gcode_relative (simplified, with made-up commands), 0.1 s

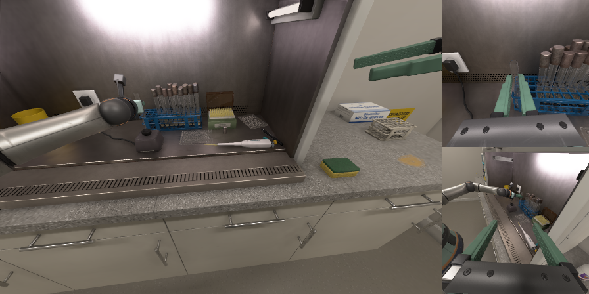R 385 -293 300, 45 84 -31, 89 -46 3, 80. L 735 248 124, 96 12 -26, 13 -99 0, 14. Camera 126 -10 346, 79 -9 -60, -11 -99 0

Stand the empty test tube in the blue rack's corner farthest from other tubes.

T2 G91 G1 X0.0 Y0.0 Z0.0 A0.0 B0.0 C0.0 S29.3
